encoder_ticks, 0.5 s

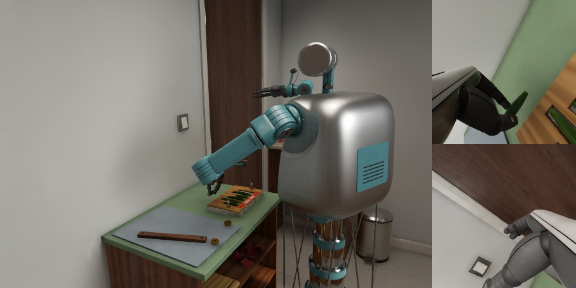R joints 50 0 -17 135 21 -95 111, 463 -28 507, 38 93 -3, 90 -37 -23, 96, tips 15 -12 123, 21 106 124, 4 106 125. L joints 44 45 -65 117 14 -105 73, 425 287 79, -12 32 -94, -92 -39 -1, 4, tips 15 -33 124, 16 -60 126, 7 -44 69. Torso joints 418. Base. Camera -719 957 615, 83 -51 -23, -53 -85 -4
2616,2052,1853,3582,2291,965,3316,96,15,-12,123,21,106,124,4,106,125,2544,2561,1308,3377,2208,851,2874,4,15,-33,124,16,-60,126,7,-44,69,418,0,0,2048

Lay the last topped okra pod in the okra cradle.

2617,2052,1853,3583,2291,964,3316,96,15,-12,123,21,106,124,4,106,125,2772,2446,1072,3248,2447,734,3229,0,16,-37,124,16,-56,124,7,-44,69,417,0,0,2048
